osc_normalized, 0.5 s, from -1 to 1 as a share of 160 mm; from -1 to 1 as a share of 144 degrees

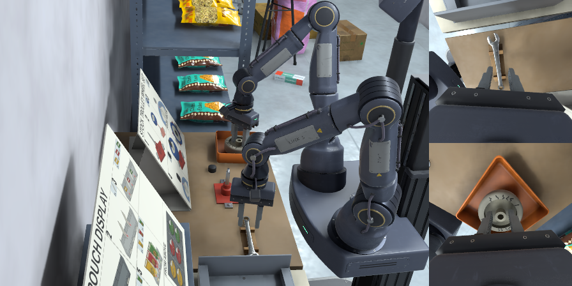R 302 -313 47, 0 0 -100, 62 -79 0, 35. L 385 149 81, 2 4 -100, 95 -32 0, 34. Camera 742 1247 1025, -19 -83 -52, -98 19 6

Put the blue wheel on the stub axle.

[0.002, 0.000, -0.001, 0.000, 0.000, 0.000, 0.37, 0.435, -0.121, 0.097, 0.029, -0.013, -0.143, 0.38]
